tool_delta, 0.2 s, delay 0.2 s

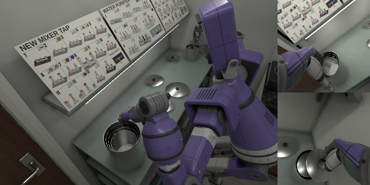R 435 680 1422, 0 100 -1, -19 1 98, 11, tips 15 33 124, 23 58 125, 6 59 125, -11 43 56. L -71 545 421, 0 100 0, 80 0 -60, 96, tips 15 12 123, 21 -106 124, 4 -106 125, -13 -107 122. Base. Camera 847, -8 65 75, 99 11 0

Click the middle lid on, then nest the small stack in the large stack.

R510499506499499500489t501519494i498491497m499490496r500500500 L500500500 B500500500
